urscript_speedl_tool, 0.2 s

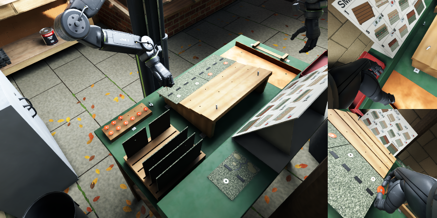R -40 685 717, 5 99 -10, 71 -11 -69, 9, tips 15 24 91, 15 52 92, 5 37 55, -8 36 49, -18 34 45. L 543 589 834, -22 94 26, -32 -32 89, 60, tips 12 -3 105, 18 -75 105, 3 -76 105, -10 -76 102, -23 -76 91. Base. Camera 1625, -6 76 65, 100 8 0

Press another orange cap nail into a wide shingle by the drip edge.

speedl(in_tool([0.180, 0.088, -0.020, -0.14, -0.04, -0.63]), a=5) # right
rq_move(255) # right
set_thumb([0.000, 0.000, 0.000]) # right
set_index([0.000, 0.000, 0.000]) # right
set_middle([0.000, 0.000, 0.000]) # right
set_ring([0.000, 0.000, 0.000]) # right
set_little([0.000, 0.000, 0.000]) # right
speedl(in_tool([0.000, 0.000, 0.000, 0.00, 0.00, 0.00]), a=5) # left
rq_move(65) # left
set_thumb([0.000, 0.000, 0.000]) # left
set_index([0.000, 0.000, 0.000]) # left
set_middle([0.000, 0.000, 0.000]) # left
set_ring([0.000, 0.000, 0.000]) # left
set_little([0.000, 0.000, 0.000]) # left
set_base([0.000, 0.000, 0.00])
